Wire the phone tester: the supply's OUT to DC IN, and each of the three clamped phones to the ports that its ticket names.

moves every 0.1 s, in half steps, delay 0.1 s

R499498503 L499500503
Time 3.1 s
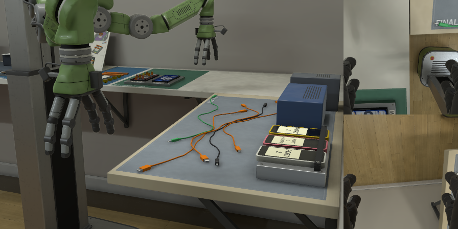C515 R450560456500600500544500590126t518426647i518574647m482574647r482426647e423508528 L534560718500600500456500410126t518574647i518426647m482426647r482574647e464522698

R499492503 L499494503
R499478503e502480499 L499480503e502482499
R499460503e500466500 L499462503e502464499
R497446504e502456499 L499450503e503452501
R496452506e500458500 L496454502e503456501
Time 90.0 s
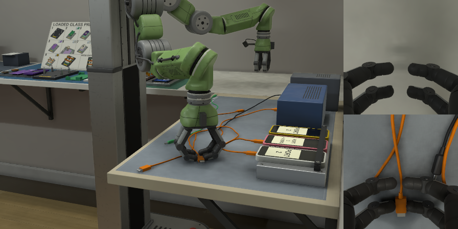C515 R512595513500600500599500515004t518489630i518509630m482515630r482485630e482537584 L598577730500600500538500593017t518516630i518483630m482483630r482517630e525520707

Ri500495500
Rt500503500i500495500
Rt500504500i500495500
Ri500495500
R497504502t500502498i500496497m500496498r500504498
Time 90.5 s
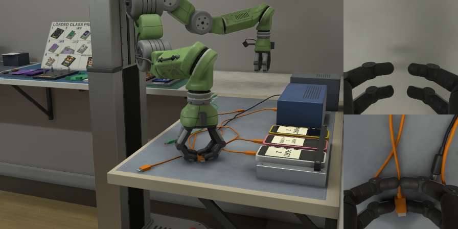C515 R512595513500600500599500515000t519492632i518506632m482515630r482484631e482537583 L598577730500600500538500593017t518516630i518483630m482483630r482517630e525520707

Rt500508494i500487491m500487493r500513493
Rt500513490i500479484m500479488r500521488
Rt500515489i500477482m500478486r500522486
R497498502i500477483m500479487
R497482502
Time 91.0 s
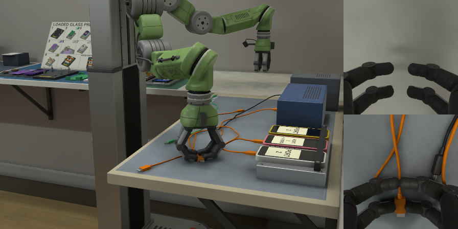C515 R512595513500600501599500515000t519492630i518505630m482512629r482486630e482537584 L598577730500600500538500593017t518516630i518483630m482483630r482517630e525520707

R501462504
R510444518500494500500
R519440538500488500500
R534458564500480500500
R547480587501474502500
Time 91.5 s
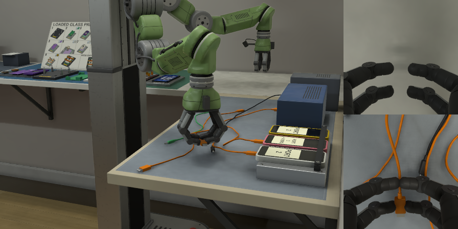C515 R516584520500600500598500522000t519492630i518506631m482512629r482486630e482538588 L598577730500600500538500593017t518516630i518483630m482483630r482517630e525520707

R552494598501472502500
R553496599500472500500
R553498599500470500500
R552498598501470502500
R552498598503470501500
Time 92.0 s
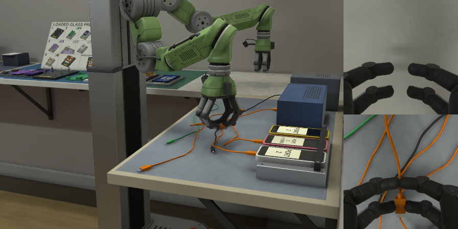C515 R530582545498600499589502546000t519492630i518506631m482512629r482486630e480540600 L598577730500600500538500593017t518516630i518483630m482483630r482517630e525520707

R552498598502472499500
R552498598502470499500
R552498598500470500500
R554496596500472500500
R552496598502472499500
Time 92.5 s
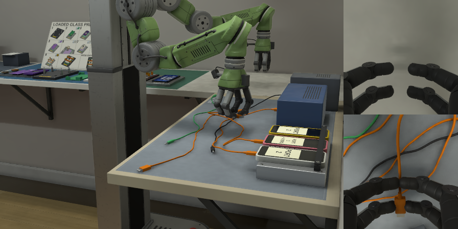C515 R546582573498600498572503569000t519492630i518506631m482512629r482486630e480540606 L598577730500600500538500593017t518516630i518483630m482483630r482517630e525520707

R551498596502472499500
R551498596502470499500
R554498596502470499500
R554496596502470499500
R554498596502472499500
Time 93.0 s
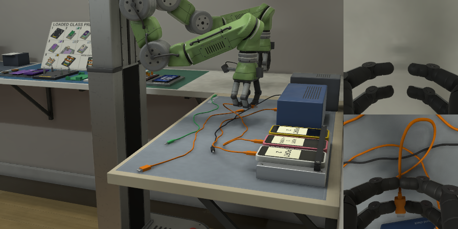C515 R558582595498600497553504584000t519492630i518506631m482512629r482486630e486540608 L598577730500600500538500593017t518516630i518483630m482483630r482517630e525520707

R557500590502472499500
R566510569502476499500
R573518540500482500500
R567520510
R549514491
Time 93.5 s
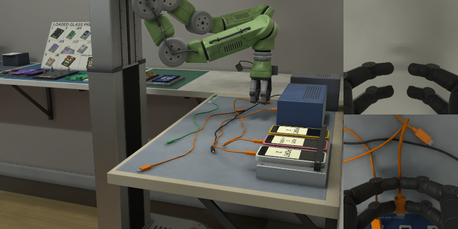C515 R576585610497600496537505593000t519492630i518506631m482512629r482486630e500536611 L598577730500600500538500593017t518516630i518483630m482483630r482517630e525520707

R527506486 L497498499
hold
R498498497
hold
R499498498502500499500
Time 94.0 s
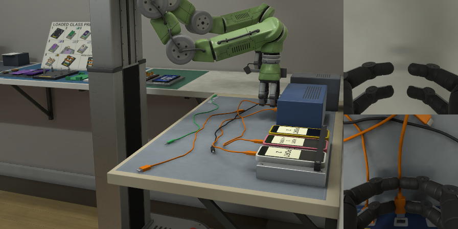C515 R578586609498600497537504593000t519492630i518506631m482512629r482486630e503535610 L598577730500600500538500593017t518516630i518483630m482483630r482517630e525520707

hold
R499500498
R501500497
R507498495
R513498494499500498500
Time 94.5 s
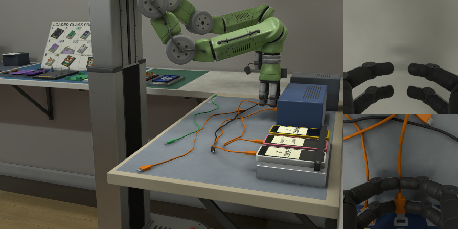C515 R579586608498600497537503593000t519492630i518506631m482512629r482486630e504535610 L598577730500600500538500593017t518516630i518483630m482483630r482517630e525520707

R511502495
R509504496
R508504494
R507502495
Rr500523486
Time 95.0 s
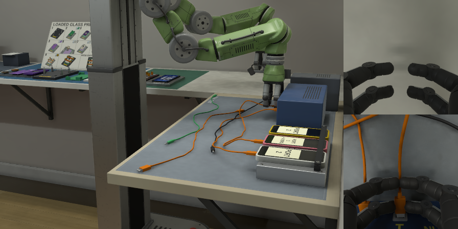C515 R582587608499600497538503593000t519492630i518506631m482512629r482485630e506534610 L598577730500600500538500593017t518516630i518483630m482483630r482517630e525520707

hold
hold
R510498493
R518496490
R524494489
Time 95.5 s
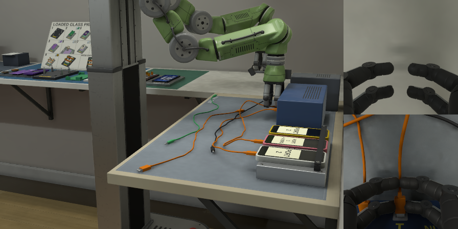C515 R582587607498600497538503593000t519492630i518506631m482512629r482485630e507534610 L598577730500600500538500593017t518516630i518483630m482483630r482517630e525520707

R529494485
R527494486
R518498490
R512498492
R507498495
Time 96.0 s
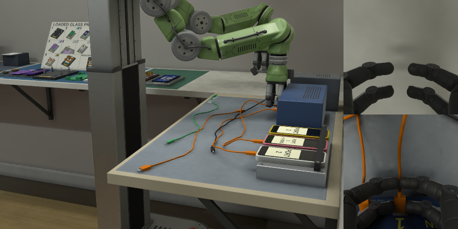C515 R584586607499600497538503593000t519492630i518506631m482512629r482486630e509533609 L597577731500600500538500593017t518516630i518483630m482483630r482517630e525520707

R501498497
R497498499
R497498499
hold
hold
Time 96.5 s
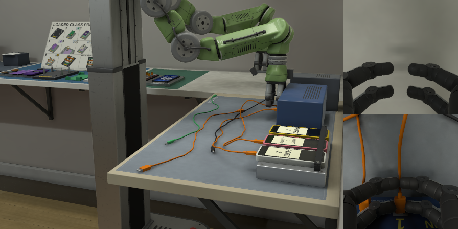C515 R583586607499600497538503593000t519492630i518506631m482512629r482486630e507533610 L598577730500600500538500593017t518516630i518483630m482483630r482517630e525520707

hold
R502500499t500509493i500485488m500485491r500516491
Rt500497498i500501496m500497498r500504497
Rt500489500i500512499m500506501r500496500
Rt500488501i500515500m500508501r500494501
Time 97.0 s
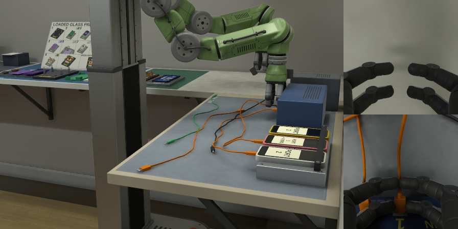C515 R583586607499600497538503593002t519489629i518507629m482513629r482485630e508533610 L598577730500600500538500593017t518516630i518483630m482483630r482517630e525520707

R499496498t500490502i500516502m500508502r500494501
R494478502t500496501i500507501m500505501
R482462505i500501500m500501500
R451462514503500498500t500501500r500500501
R421474515506504498500t500502500i500498500m500498500r500502500
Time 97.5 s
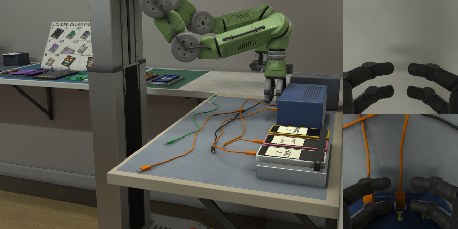C515 R578580609500600498538502593023t519480631i518520630m482520630r482479631e504534610 L598577730500600500538500593017t518516630i518483630m482483630r482517630e525520707

R407488488506514498500t500504499i500498499m500497499r500503499
R412496453504524499500t500505498i500495498m500495498r500505497
R424506421501530502500t500500499i500499499m500499499r500502499
R436510406501534502500t500498501i500500501m500500501r500500501
R441512400499536503500
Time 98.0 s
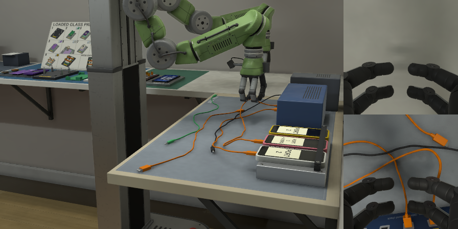C515 R560580596501600501555499583018t519483630i518517629m482517629r482483629e486539608 L598577730500600500538500593017t518516630i518483630m482483630r482517630e525520707

R442512401499536503500t500499501m500501501
R442510401498536501500
R439510401498536501500
R439510401498536501500
R441510400498536501500
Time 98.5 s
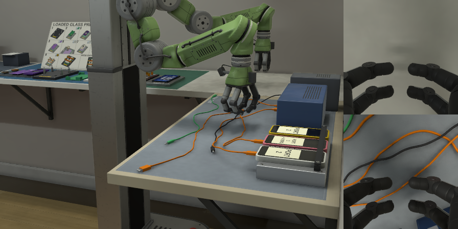C515 R545583571501600501579499562020t519482631i518518631m482518631r482482631e480540605 L598577730500600500538500593017t518516630i518483630m482483630r482517630e525520707

R441510400498534501500
R441510400498534501500
R442512401498536501500
R441512400498536501500
R443510403498536501500
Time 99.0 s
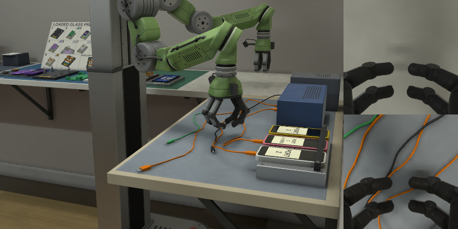C515 R531585545501600501594499535020t519482631i518518631m482518631r482482631e480540600 L598577730500600500538500593017t518516630i518483630m482483630r482517630e525520707

R446508406498534501500
R455506424498528501500
R467504448498520501500
R482502474
hold
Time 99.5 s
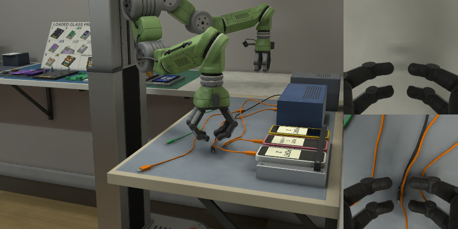C515 R521587528500600501599499514020t519482631i518518631m482518631r482482631e482539593 L598577730500600500538500593017t518516630i518483630m482483630r482517630e525520707

R498498501
R498498501
R498500501500502500500
R492502506508508502500
R483506511514514503500
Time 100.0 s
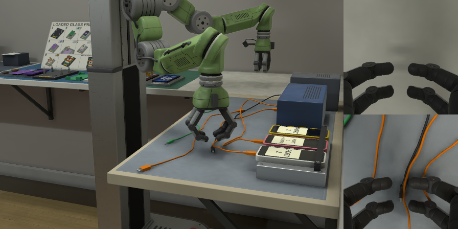C515 R521587529500600503599500512020t519482631i518518631m482518631r482482631e482539592 L598577730500600500538500593017t518516630i518483630m482483630r482517630e525520707

R477510509518516502500
R478516503517516500500
R486514500510510500500
R496512501
R506508501
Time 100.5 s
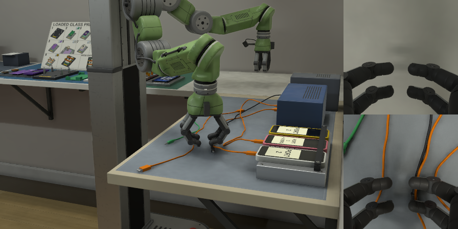C515 R517591530500599513600500502020t519482631i518518631m482518631r482482631e482538590 L598577730500600500538500593017t518516630i518483630m482483630r482517630e525520707

R514504503
R517502503
R516504501
R512506499m500501501
R507508500
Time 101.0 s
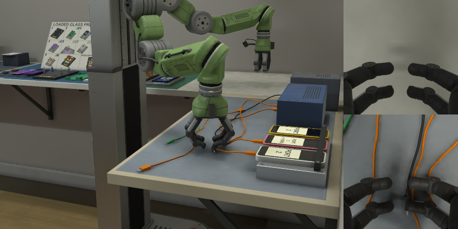C515 R521592530500599513600500502020t519482631i518518631m482516629r482482631e483538588 L598577730500600500538500593017t518516630i518483630m482483630r482517630e525520707

R503508501m500503502
Rm500504504
R498504501503500501500m500505505
Rm500506505
Rm500507505
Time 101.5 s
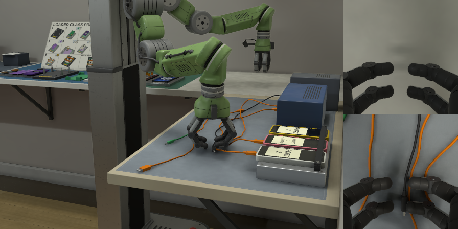C515 R522592530500599513600500502020t519482631i518518631m482515628r482482631e484537588 L598577730500600500538500593017t518516630i518483630m482483630r482517630e525520707

R497506502m500508506
Rm500508506
Rm500508506
Rm500505505
Rm500498499
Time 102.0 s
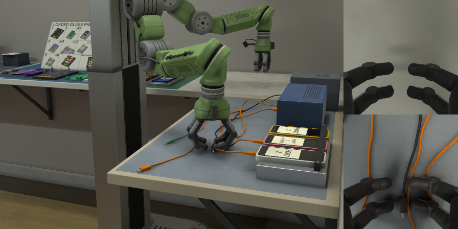C515 R522593530499599514600500502020t519482631i518518631m482523634r482482631e484538588 L598577730500600500538500593017t518516630i518483630m482483630r482517630e525520707

Rm500496498
R494498502m500495497
R486498500m500497498
R478498500
R474500501
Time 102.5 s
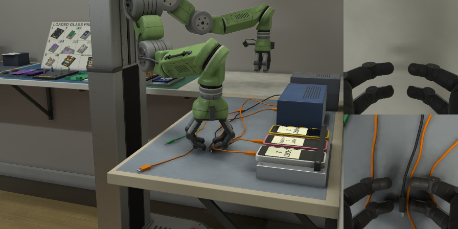C515 R519593530499599514600500502020t519482631i518518631m482518631r482482631e483538589 L598577730500600500538500593017t518516630i518483630m482483630r482517630e525520707

R474502501
R476502500
R480502499
R481502501
R487494502
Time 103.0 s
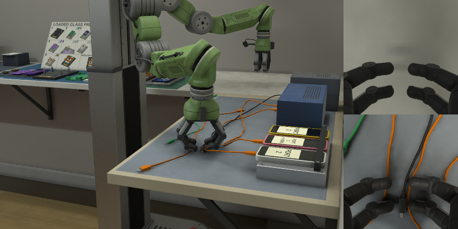C515 R513594530499599514600500502020t519482631i518518631m482518631r482482631e481538590 L598577730500600500538500593017t518516630i518483630m482483630r482517630e525520707

R498480501497502499500
R507472503491510501500m500499499
R510470508484520501500
R508476509481524501500
R505480507483520500500
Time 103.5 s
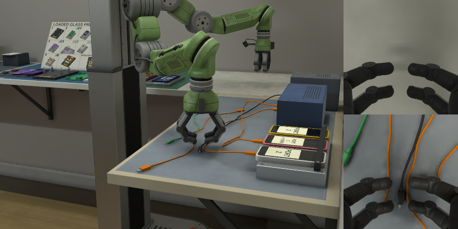C515 R515587531500600503599500488020t519482631i518518631m482518630r482482631e479539595 L598577730500600500538500593017t518516630i518483630m482483630r482517630e525520707

R503488505490514500500m500500501
hold
hold
hold
hold
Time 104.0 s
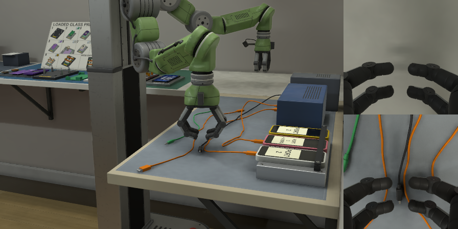C515 R516586531500600500599500484020t519482631i518518631m482518631r482482631e479540597 L598577730500600500538500593017t518516630i518483630m482483630r482517630e525520707

R496500498503482498500t500498500i500502500m500502500r500498500
R494500495508464497500
R492502491511450495500
R493504490514444495500
R493502490514440495500
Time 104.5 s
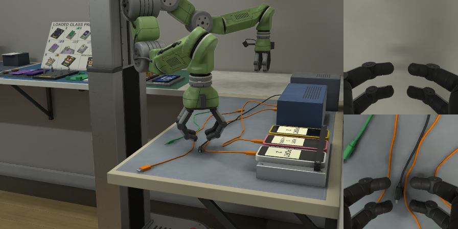C515 R515587529502600509598496521024t519480631i518520631m482520631r482480631e480539593 L598577730500600500538500593017t518516630i518483630m482483630r482517630e525520707

R494500487515438497500
R493502490514438500500e516492463
R495502489516438501500e518492463 Le500494500
R494504492514438503500
R496500491514438503500
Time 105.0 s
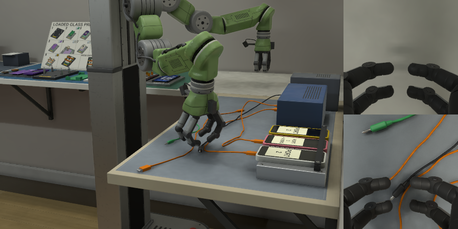C515 R513588527494598520576491564024t519480631i518520631m482520631r482480631e484536583 L598577730500600500538500593017t518516630i518483630m482483630r482517630e525519707

R494502492513440505500
R496500491513440508500
R495502493511442509500
R495506493508448509500
R497518495506466505500
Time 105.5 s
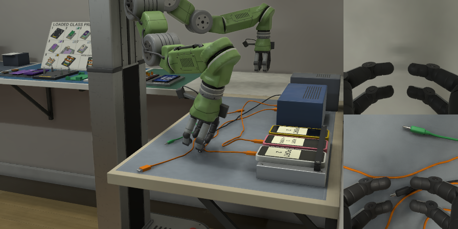C515 R512589525476594524536486592024t519480631i518520631m482520631r482480631e489531577 L598577730500600500538500593017t518516630i518483630m482483630r482517630e525519707

R500526500
R508520509500496500500
R517506515
R523502526
R524502532
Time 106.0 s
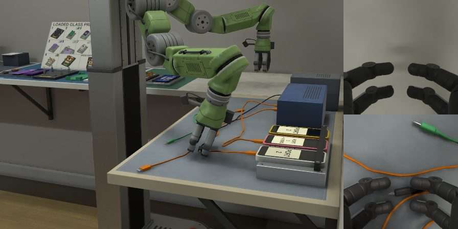C515 R516592527474594523529485595024t519480631i518520631m482520631r482481630e491532578 L598577730500600500538500593017t518516630i518483630m482483630r482517630e525519707

R522500539
R517500539
R512502535r500499502
R506500527502502499500t500502500i500498500m500498499r500501501
R499488516501508497500t500503499i500497499m500496498r500503500
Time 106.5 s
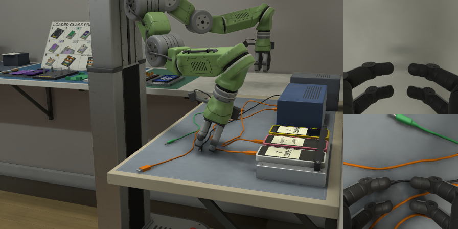C515 R519592535474594523530485594023t519481631i518519631m482519631r482481631e491533583 L598577730500600500538500593017t518516630i518483630m482483630r482517630e525519707

R491476504498518497500t500505498i500493497m500493497r500506498
R487476495494538495500t500505498m500493497r500506497e483492504
R487486495490556492500t500499501i500501501m500502501r500499501
R488492493486566490500
R489496495484570491500
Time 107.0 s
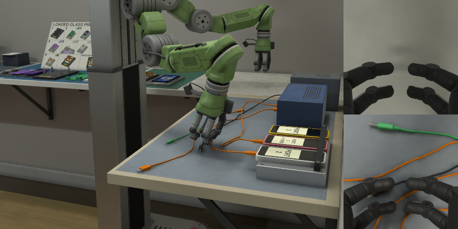C515 R517588534490597522566490575018t519483631i518517630m482517630r482483631e486534586 L598577730500600500538500593017t518516630i518483630m482483630r482517630e525518707

R491494494484572494500
R491494497483574497500
R491494497483574500500
R492496496482574502500
R492494496483572504500
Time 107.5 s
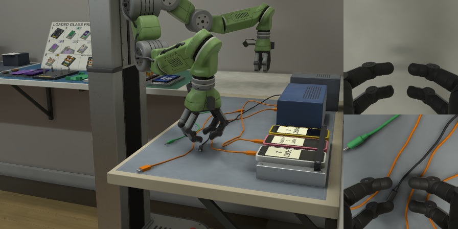C515 R516587532501599511596496527020t519482631i518518631m482518630r482482631e480539593 L598577730500600500538500593017t518516630i518483630m482483630r482517630e525518707

R493494497483568504500
R495496496486556505500
R496498498491540504500
R496498498495522503500
hold
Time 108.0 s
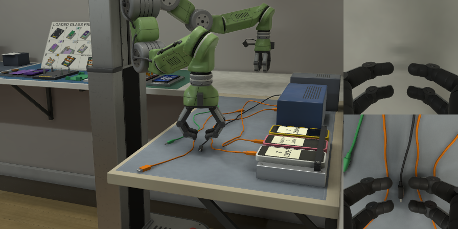C515 R515587531500600500599500484020t519482631i518518631m482518630r482482631e478540597 L598577730500600500538500593017t518516630i518483630m482483630r482517630e525518707

R498498501500502500500
R498500501
hold
R498502501t500502500i500498500m500498500r500502500
R501518504500498500500t500503499i500497499m500497499r500504498
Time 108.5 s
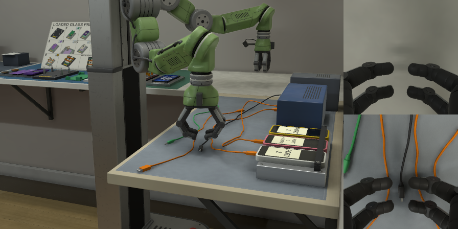C515 R515587531500600500599500483020t519482631i518518631m482518630r482482631e478540597 L598577730500600500538500593017t518516630i518483630m482483630r482517630e525518707

R503538505500496500500t500502500i500498500m500498500r500502500
R502542503
R498534501
R498518501
R498506501
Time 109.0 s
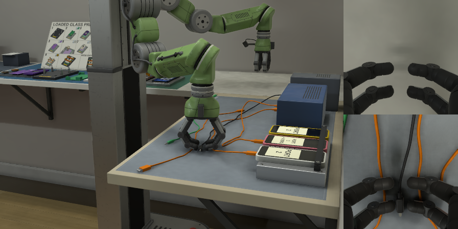C515 R515595532499600500599501485016t519484631i518516630m482516630r482484631e478540598 L598577730500600500538500593017t518516630i518483630m482483630r482517630e525518707

Rt500499500
Rr500499500
Rt500502500i500498500m500498500r500503500
Rt500504500i500495500m500495500r500505500
Rt500505500
Rm500495500r500505500
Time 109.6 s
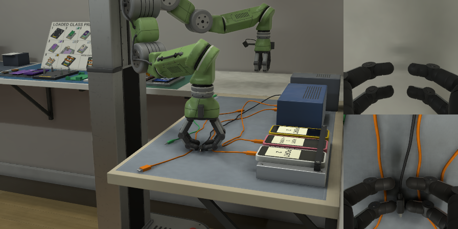C515 R516595532500600500599500485010t519487630i518513630m482513630r482487631e478540598 L598577730500600500538500593017t518516630i518483630m482483630r482517630e525518707

Rt500503500i500496500m500495500r500505500
Rt500503500i500496500m500501500r500499500
Rt500503501i500496501m500501500r500499500
Rt500504500i500495500
Rt500504500i500495500
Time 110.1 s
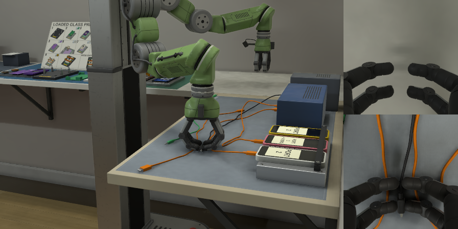C515 R516595532500600500599500485001t519492631i518509631m482513631r482487631e478540598 L598577730500600500538500593017t518516630i518483630m482483630r482517630e525518707

Rt500504500i500495500
Rt500504500i500495500
Rt500500499i500499500m500499500r500501500
Rt500506496i500490494m500490495r500510495
Rt500511491i500482487m500482489r500518489
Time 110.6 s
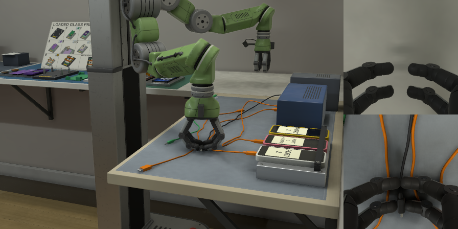C515 R516595532500600500599500485000t519493631i518507631m482512630r482488630e478540598 L598577730500600500538500593017t518516630i518483630m482483630r482517630e525518707

R497500502t500515488i500477482m500477484r500523484
R497484502t500515489i500477483m500479485r500522485
R499462506500498500500
R511444519500490500500
R525440544501482502500
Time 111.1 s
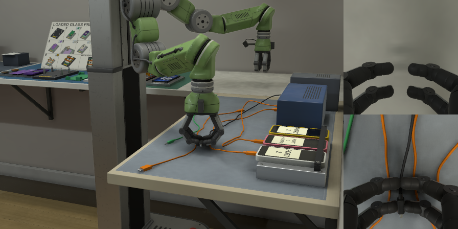C515 R517587534500600500599500489000t519494630i518507630m482511630r482489630e478540598 L598577730500600500538500593017t518516630i518483630m482483630r482517630e525518707

R540460569502472503500
R552482590501464504500
R559496600501460504500
R561496599501458504500
R561498599501458504500
